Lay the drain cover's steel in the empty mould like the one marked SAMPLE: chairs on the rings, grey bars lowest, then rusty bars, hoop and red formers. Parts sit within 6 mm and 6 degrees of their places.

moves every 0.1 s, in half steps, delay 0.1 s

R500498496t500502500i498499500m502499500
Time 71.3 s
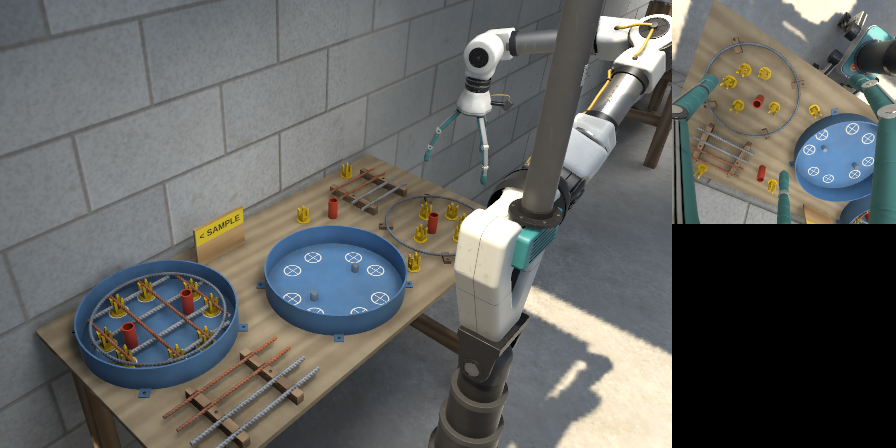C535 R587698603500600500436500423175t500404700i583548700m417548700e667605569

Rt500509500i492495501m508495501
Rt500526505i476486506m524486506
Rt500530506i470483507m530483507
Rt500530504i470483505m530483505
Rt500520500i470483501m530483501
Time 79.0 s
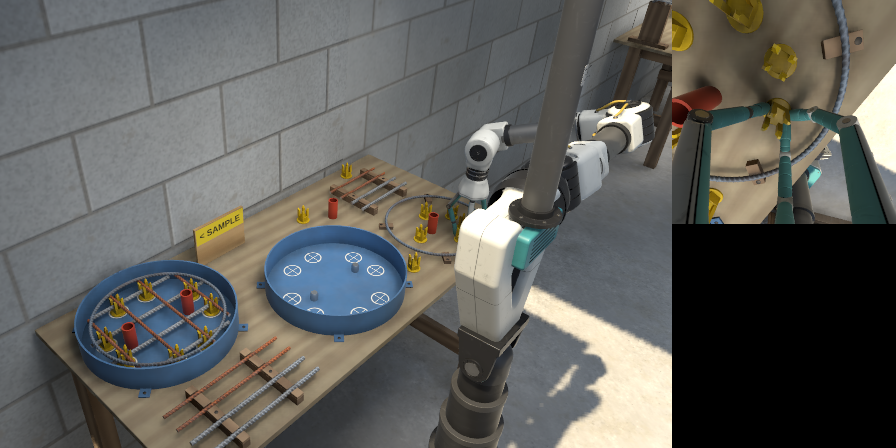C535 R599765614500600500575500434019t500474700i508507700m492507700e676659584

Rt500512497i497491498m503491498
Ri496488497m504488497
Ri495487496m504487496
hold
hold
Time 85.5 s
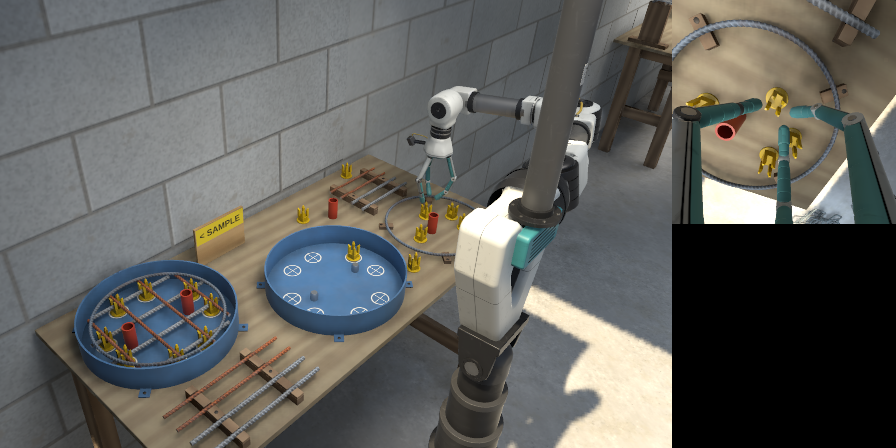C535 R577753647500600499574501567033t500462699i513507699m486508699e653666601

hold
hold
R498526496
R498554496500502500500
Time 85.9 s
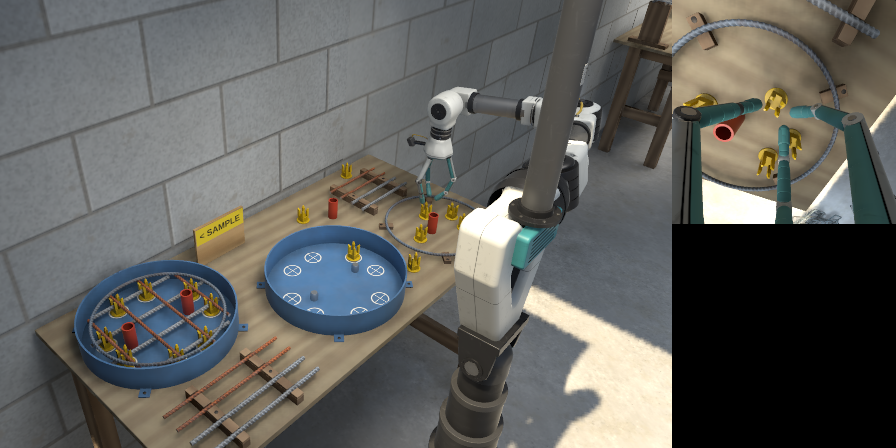C535 R577753647500600500574500567033t500462699i513507699m486508699e653666601

R498572496
R498562498
R500540498
R500516496502500500500
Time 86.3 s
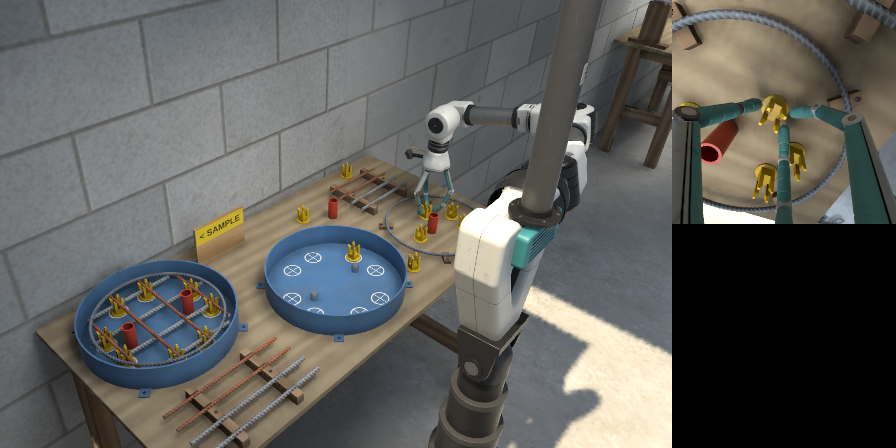C535 R577764647500600499575500567033t500462699i514507699m486508699e651668602

hold
hold
hold
Rt500507501i494497501m506497501
hold
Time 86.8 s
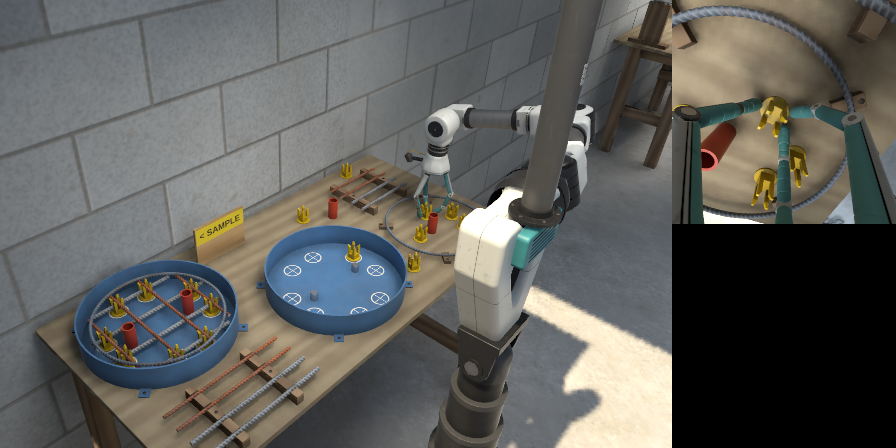C535 R577766647500600500575500567033t500462699i513507699m486508699e651669602

Rt500508500i495497500m505497500
Rt500508499
Rt500507500
Rt500508500i499499499m501499500
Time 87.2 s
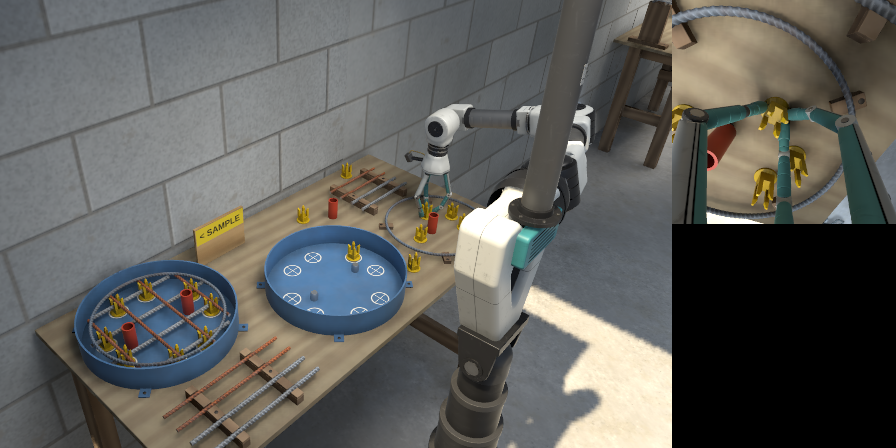C535 R577766647500600500575500567019t500471700i508505700m492505700e651669602

Rt500508500i498498499m502497500
Rt500510498i498496498m502495499
Rt500511497i498493498m503493498
Rt500511497i498491497m503491497
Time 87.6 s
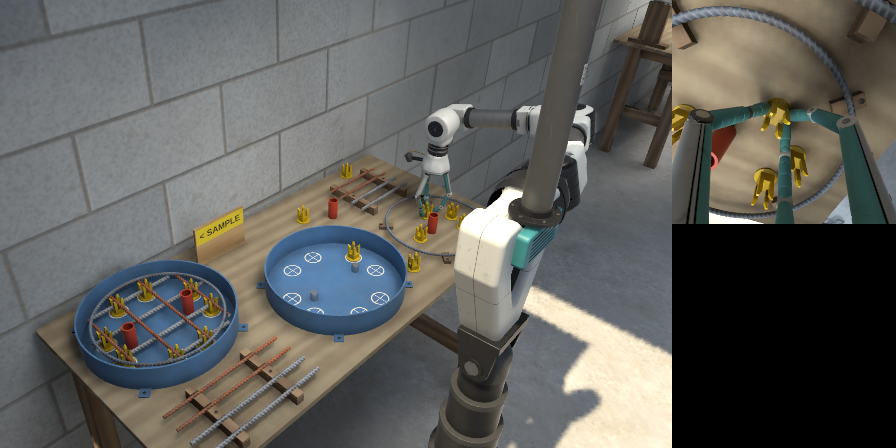C535 R577766647500600500575500567018t500474701i508507700m492506700e651669602

Rt500512497i497489498m504490497
hold
hold
R499472494
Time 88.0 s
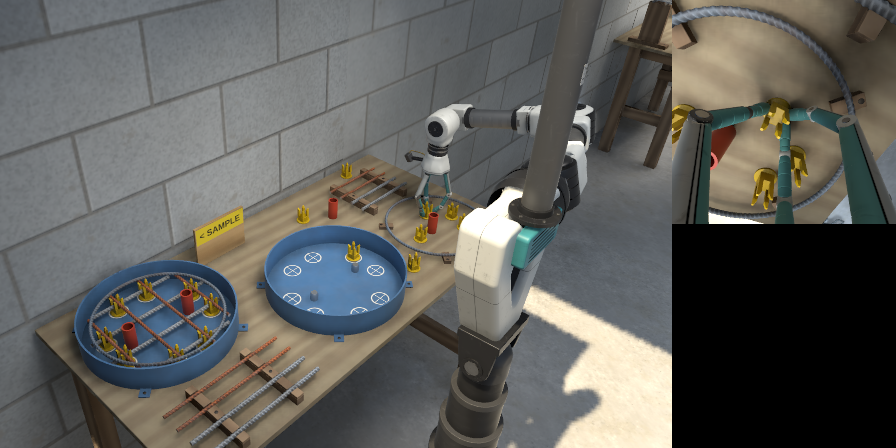C535 R577766647500600500575500567017t500474700i508505700m493506700e651669602

R495444488
R485416467
R475408444
R461418416500498500500e506482499
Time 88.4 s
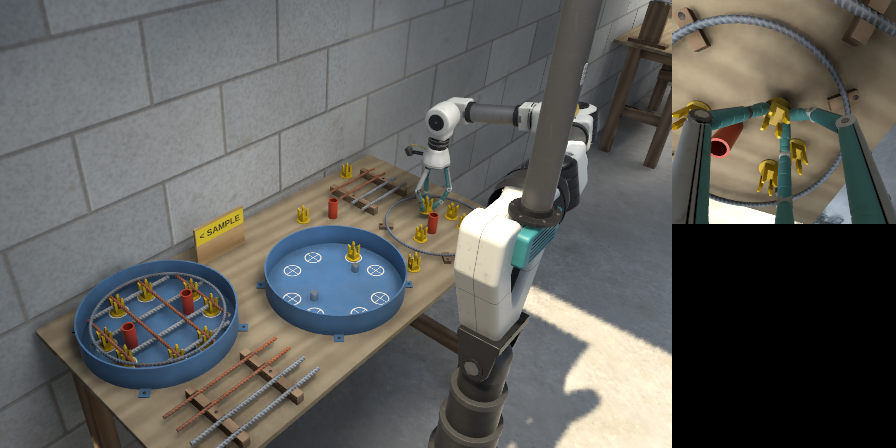C535 R576758645500600500575500567017t500473700i508505700m493506700e652667601

R451434397e498486502
R446456385498496498500e489488507
R444470381e479496510
R442482379498496500500
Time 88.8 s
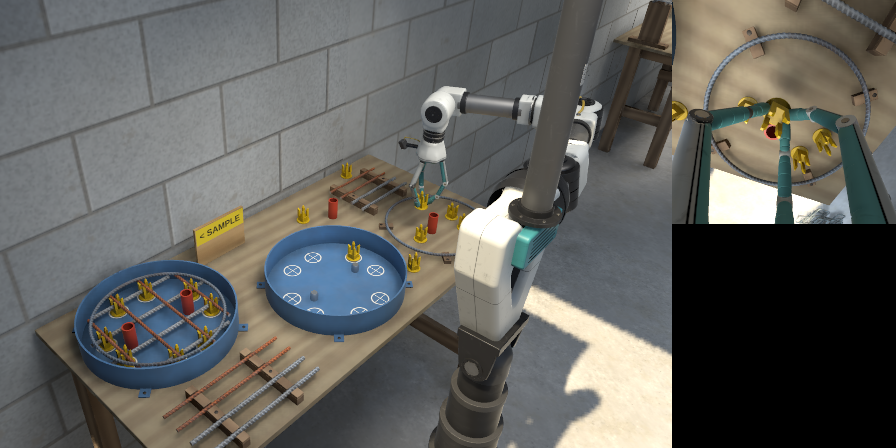C535 R568746629500600501574500568017t500473700i508505700m493506700e653664601

R440490378
R442494379498496500500
R440496378498496500500
R440498378500496500500
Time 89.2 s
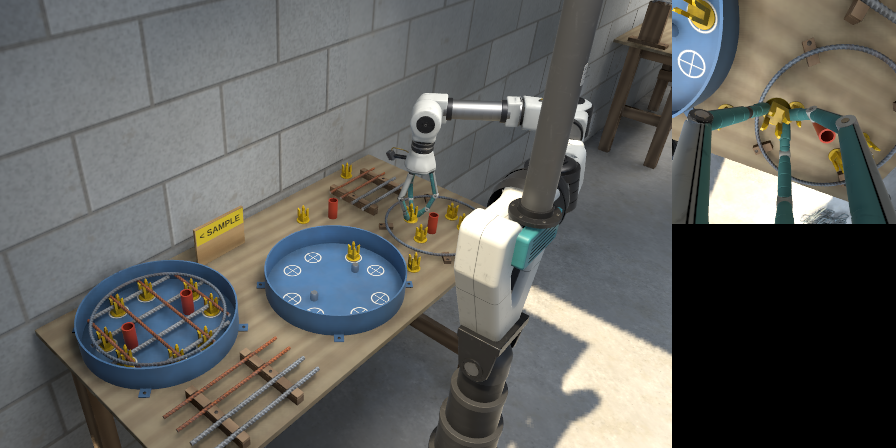C535 R557744606500600500572500569017t500473700i508505700m493506700e644665605

R442498377500496500500
R442498377500496500500
R442498377498496500500e412512521
R440498378e402512518
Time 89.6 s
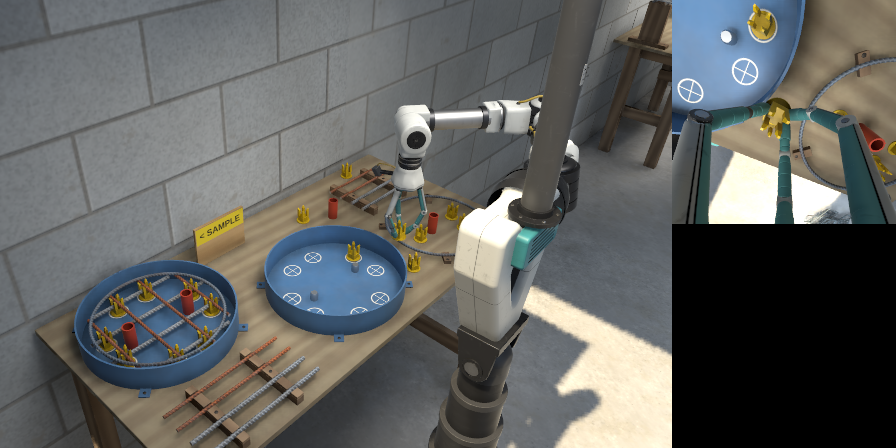C535 R547744584500600501570499571017t500473700i508505700m493506700e629668609

R442500379498496500500e393512513
R442504379
R442508379500496500500
R442514381500496502500
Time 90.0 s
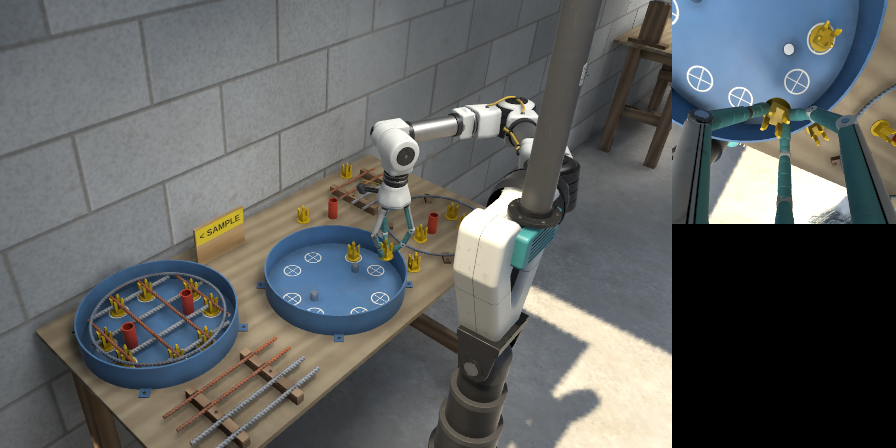C535 R536745563501600500569499572017t500473700i508505700m493506700e607671611

R444524383
R449542391
R454558404498498500500
R468570429
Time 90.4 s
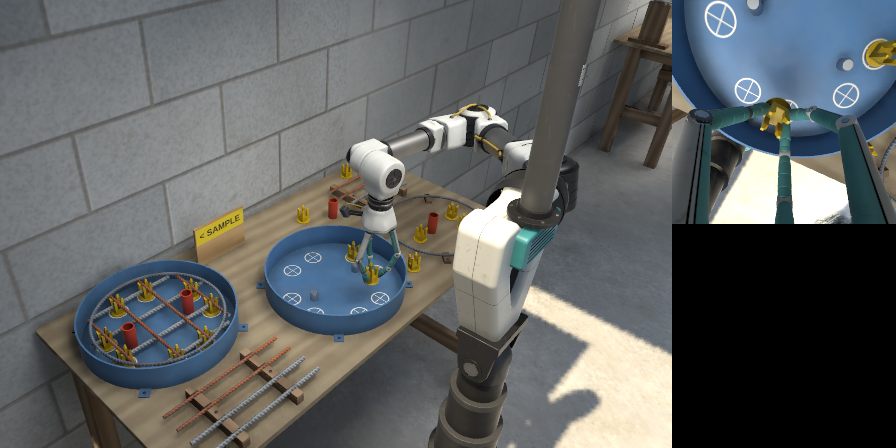C535 R527749545500600500568500574017t500473700i508505700m493505700e589676608

R480572454
R492562477e489528489
R499546492e502516496
R500524498e506508499
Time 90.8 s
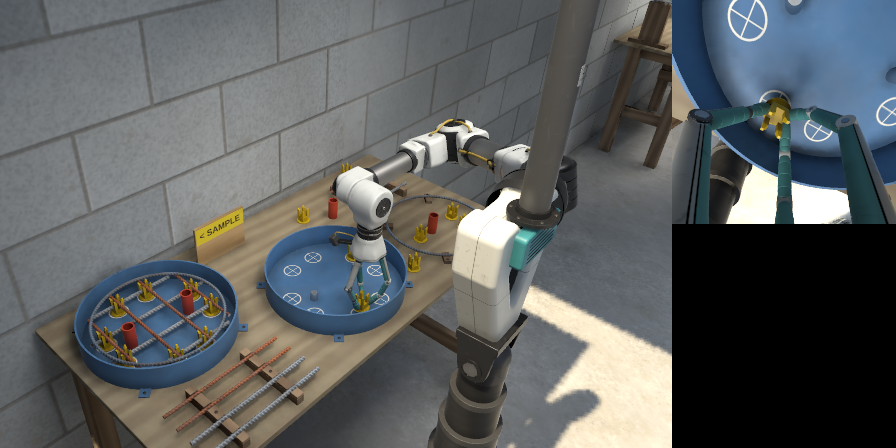C535 R523761536501600500567500574017t500473700i508505700m493505700e579684604

hold
R500500498
hold
hold
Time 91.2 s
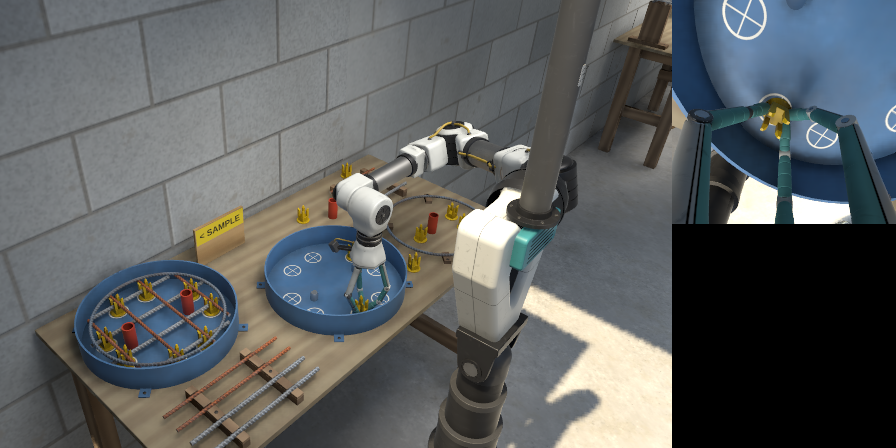C535 R523765536500600499567500574017t500473700i508505700m493506700e580685603

R500498498502500500500
Rt500492500i505503500m495503500
Ri506503500m494503500
Rt500492500i505503499m495503499
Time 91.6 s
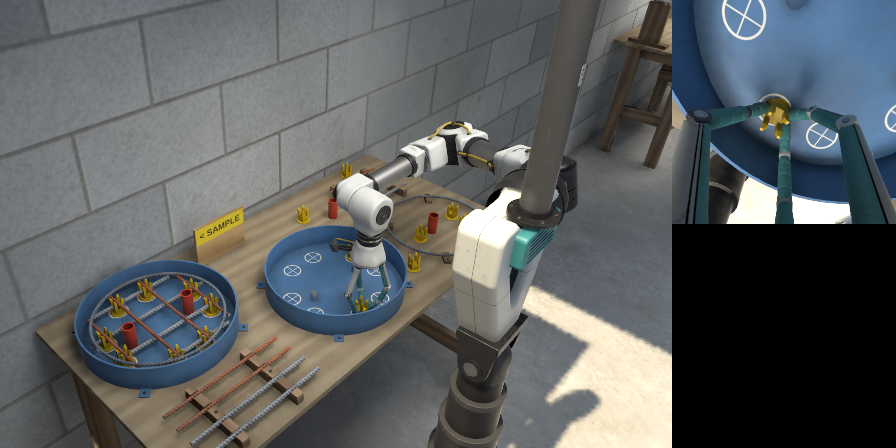C535 R523765536500600500567500574025t500468700i511507700m490507700e579685603

Rt500492500i504502500m496502500
Ri501500500m499500500
Rt500497499
Rt500501499
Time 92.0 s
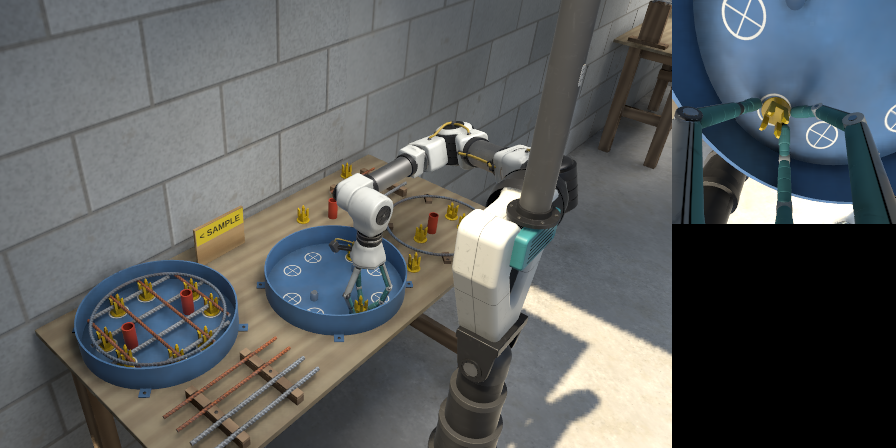C535 R523765536500600500567500574035t500460700i514508700m487508699e579685603

Ri499500500
Rt500501500
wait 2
R500474496
R500448498500498500500
R505416508500494500500
R514402523500488500500
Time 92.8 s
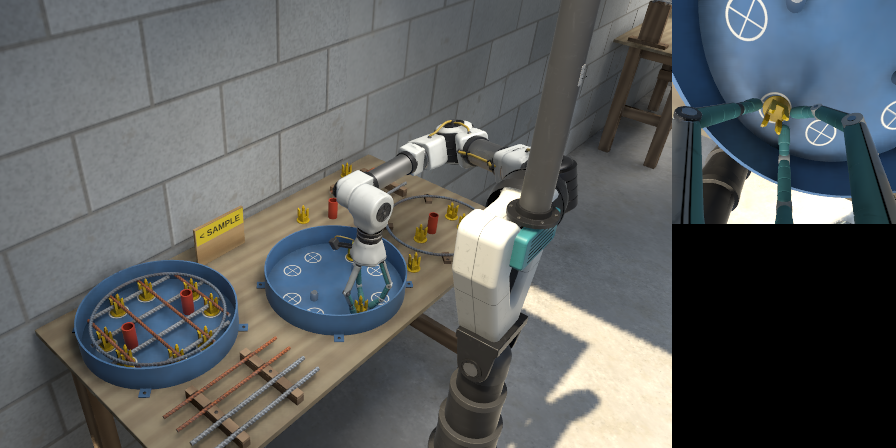C535 R523761536500600500567500574033t500462699i513508700m487508699e579683604

R528404551500474500500
R542420572500460500500
R550440591500448500500
R556458601500440498500
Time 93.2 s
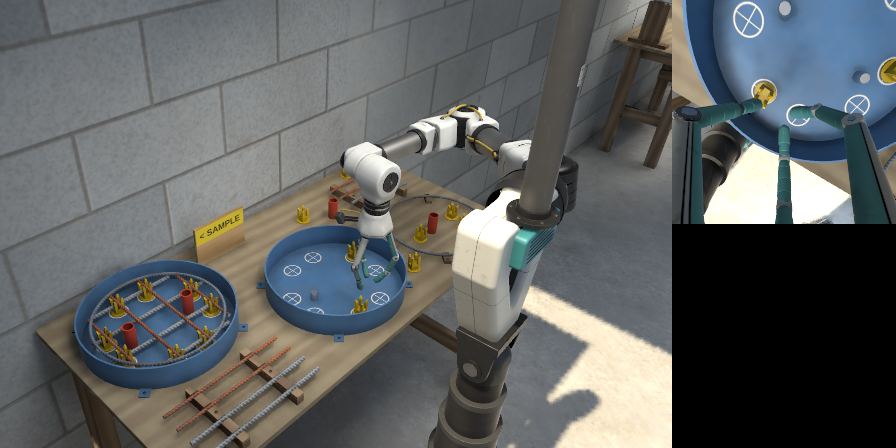C535 R527745544499600500556500583033t500462699i513508700m487508699e588674608

R557472605500434498500
R557484607502432498500
R557490607502432500500
R557494609502432500500e625480489
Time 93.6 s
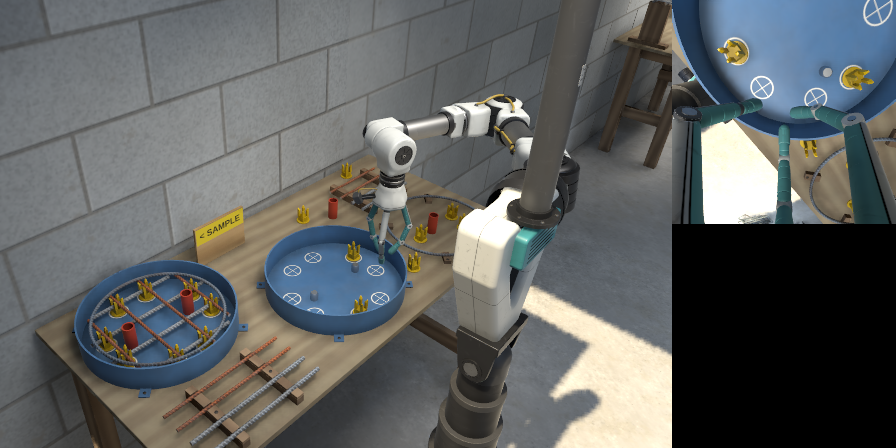C535 R537740562500600500521500598033t500462699i513508700m487508699e610669611

R559496609500432500500e622480482
R559498609500430500500
R559500607500432500500
R557504607502432500500
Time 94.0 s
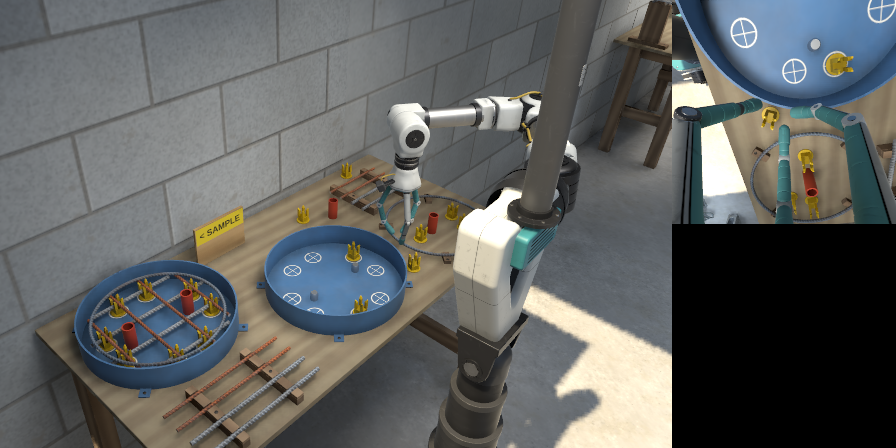C535 R547739582500600500480500598033t500462699i513508700m487508699e632665609

R557508607502432500500
R557516607502434498500
R555528603502442498500
R552542595502454500500
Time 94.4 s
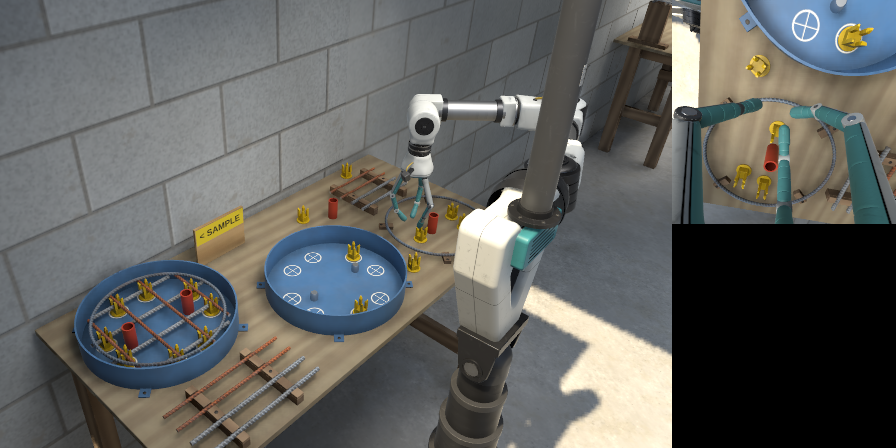C535 R557741602500600499443500582033t500462699i513508700m487508699e646664604

R538554570502470500500
R524558544502484500500
R510542519
hold
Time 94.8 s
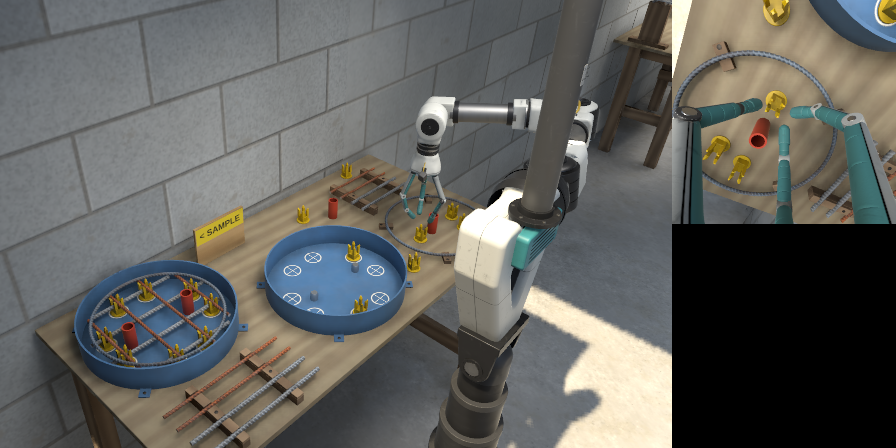C535 R564750616500600500426500568033t500462699i513508700m487508699e651665602

R500502498
hold
hold
R498528496
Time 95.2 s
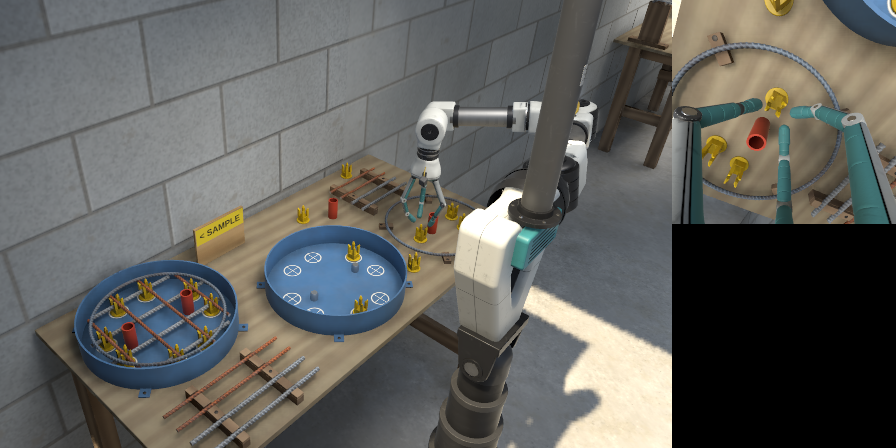C535 R565753617500600500426500567033t500462699i513508700m487508699e651666602

R498556496
R499572494
R500564496
R500540496
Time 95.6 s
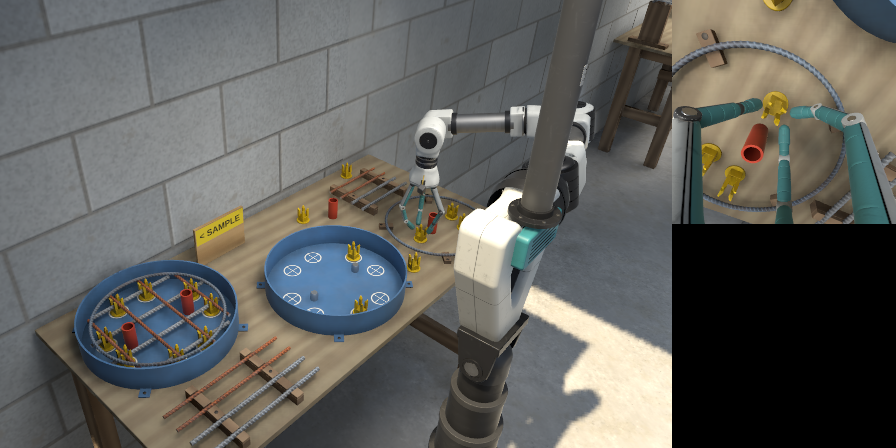C535 R565760617500600500426500567033t500462699i513508700m487508699e650668602

hold
hold
hold
Rt500508500i494496500m506496500
hold
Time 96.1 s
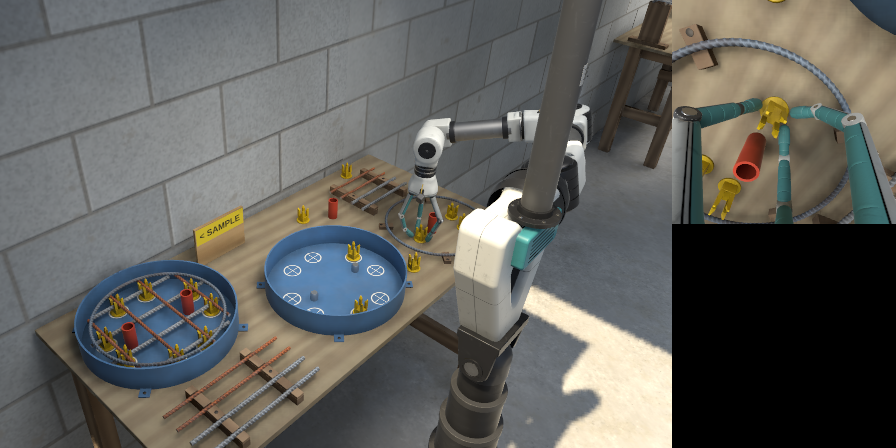C535 R565766617500600500426500567033t500462699i513508700m487508699e649669602

Rt500508500
Rt500507500
Rt500507500
Rt500508500
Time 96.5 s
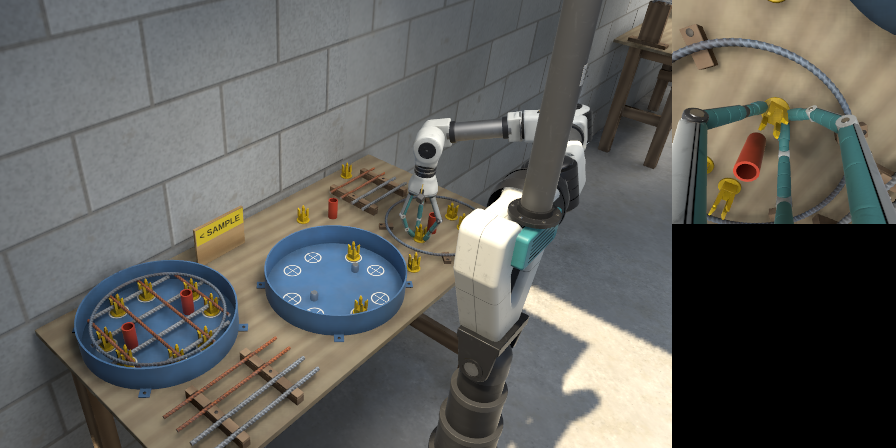C535 R565766617500600500426500567019t500470700i508505700m492505700e649669602

Rt500509500i499497499m501497500
Rt500510498i498495498m502496499
Rt500511498i498493498m502493499
Rt500511497i498492497m502492498
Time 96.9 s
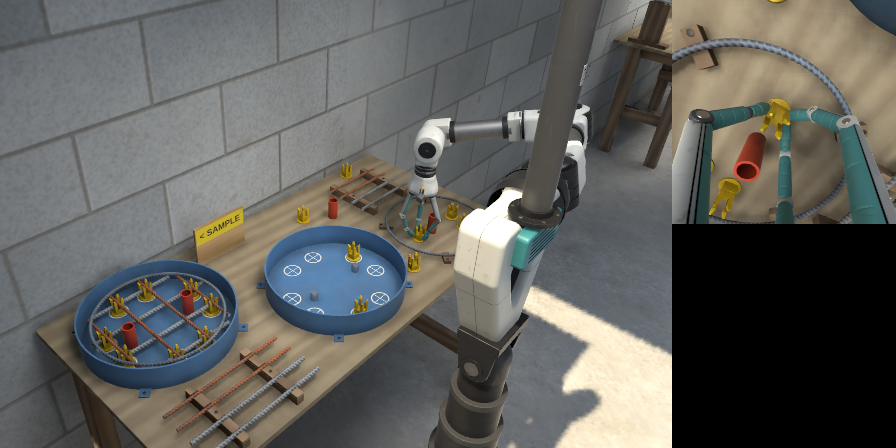C535 R565766617500600500426500567018t500474701i508506700m492507700e649669602

Ri497490497m503490497
hold
hold
R500474496
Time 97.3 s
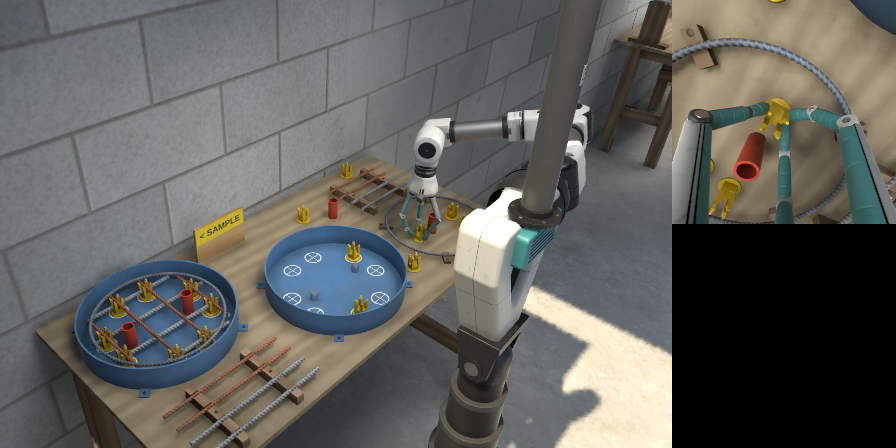C535 R565766617500600500426500567017t500473701i508505699m493505699e649669602

R497448494e506482499
R487416485
R477400470
R458404450
